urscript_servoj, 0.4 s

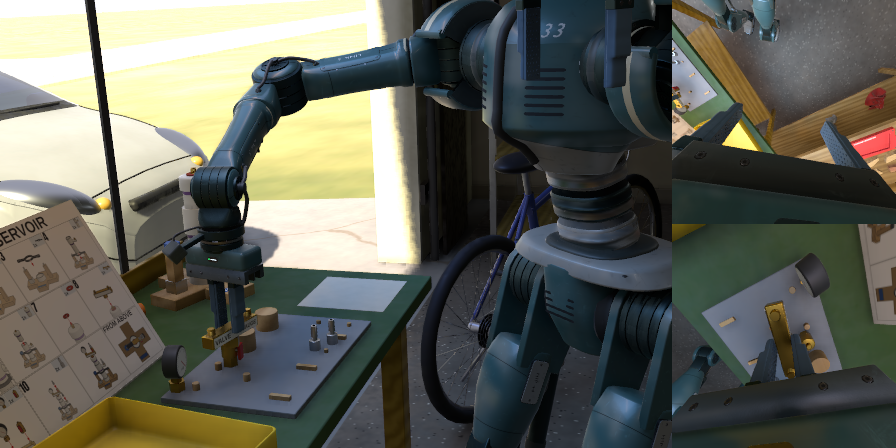R joints 83 36 -107 82 -93 68 18, 514 -198 100, 1 1 -100, 50 -87 0, 21. L joints 144 68 -103 118 -53 112 -124, 300 292 481, 0 0 -100, 0 100 0, 110. Torso joints 462. Base. Camera 932 961 579, -45 -85 -26, -88 48 -6
servoj([1.4480, 0.6198, -1.8652, 1.4314, -1.6242, 1.1848, 0.3187]) # right
rq_move(206) # right
servoj([2.5126, 1.1826, -1.7952, 2.0642, -0.9289, 1.9619, -2.1675]) # left
rq_move(0) # left
set_torso([0.462])
set_base([0.000, 0.000, 0.0000])

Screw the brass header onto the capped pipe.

servoj([1.5432, 0.8951, -1.8556, 1.5941, -1.5976, 1.2580, 0.8103]) # right
rq_move(254) # right
servoj([2.5106, 1.1868, -1.7967, 2.0710, -0.9321, 1.9583, -2.1665]) # left
set_torso([0.464])
set_base([0.000, 0.000, -0.0001])
